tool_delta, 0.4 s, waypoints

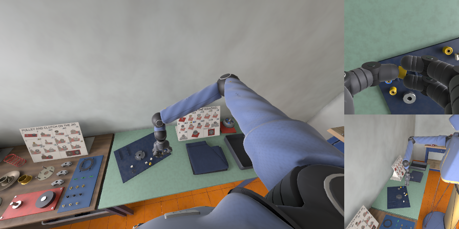R -77 851 434, -1 100 -4, -98 -1 -21, 3, tips 0 -15 159, 15 8 158, -15 13 161. Base. Camera 1733, 0 69 72, 100 0 0

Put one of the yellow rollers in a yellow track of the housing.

R480353463498505490497t500503498i500500501m500494497 B500500500
